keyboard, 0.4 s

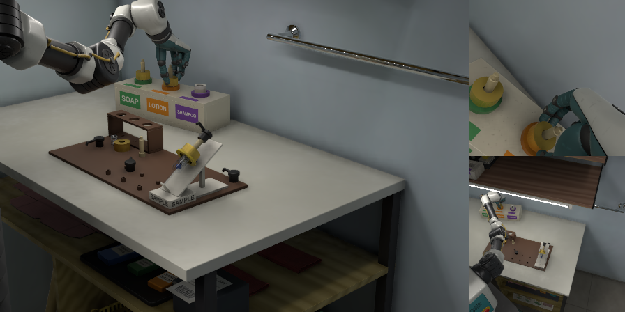R -174 553 2081, 0 100 0, 53 0 85, 33, tips 8 23 124, 24 71 125, 6 72 125, -10 43 56, -22 42 51. Base. Camera 1469, 0 35 94, 100 0 0

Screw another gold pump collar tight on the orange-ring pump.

> r13 z13 thumb 6 -6 0 index 0 4 0 middle 0 4 0 ring 0 -2 8 little 1 -2 7
